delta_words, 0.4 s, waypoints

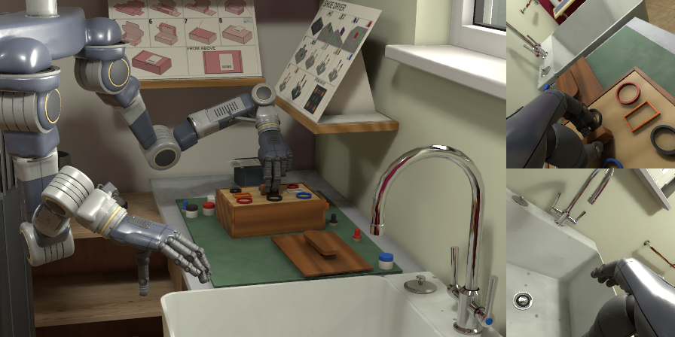R -132 566 1312, 34 94 -6, 93 -34 -14, 96, tips 15 -12 123, 21 106 124, 4 106 125, -13 107 122, -28 104 102. L 47 604 2014, 2 100 -3, -25 3 97, 7, tips 15 -35 124, 24 -57 125, 5 -57 125, -11 -43 56, -22 -42 51. Base. Camera 1557, 0 27 96, 100 -1 0

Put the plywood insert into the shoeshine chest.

R right 0 tipaway 0 L down 10 tipaway 0 close 7t502477491i498512495m500511494r500500500l501501501 B500500500
